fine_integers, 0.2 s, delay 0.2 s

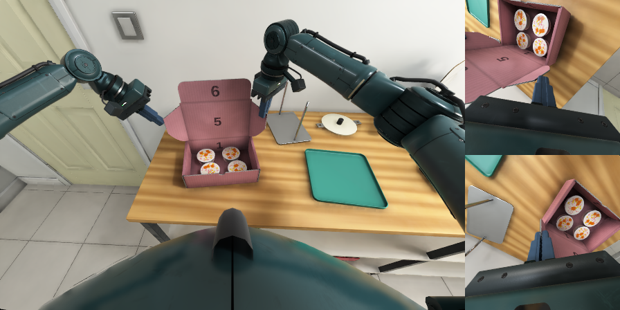R 580 -98 201, 4 6 -100, -77 63 1, 2. L 547 226 194, 18 -51 -84, -7 85 -53, 0. Base. Head 0 49. Camera 107 0 535, 66 0 -75, 0 -100 0
58022,-9798,20055,-13196,27855,595,203,54728,22553,19433,-1693,28658,-8103,0,0,0,0,-1,8500

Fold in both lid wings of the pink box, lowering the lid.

57063,-8425,19955,-8512,29511,343,1,53510,20549,19350,-1814,28174,-9452,0,0,-6,1,3,8498
